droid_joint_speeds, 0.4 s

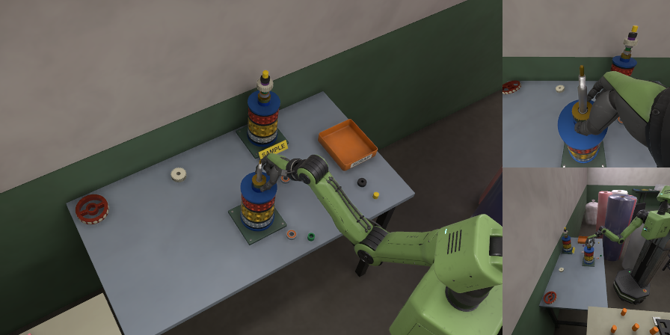R joints 34 1 96 -82 47, 675 -147 243, 32 42 -85, 80 -60 0, 32, tips 15 14 124, 16 78 126, 6 44 65, -10 42 58. Torso joints 683. Base. Camera 132 598 1590, 36 -46 -81, -77 -63 2

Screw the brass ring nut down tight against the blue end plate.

[-0.01, -0.01, 0.02, 0.01, 0.03, 0.65, 0.000, 0.000, 0.000, 0.000, 0.000, 0.000, 0.000, -0.001, 0.012, 0.000, -0.003, 0.011, 0.000, 0.000, 0.000, 0.000]
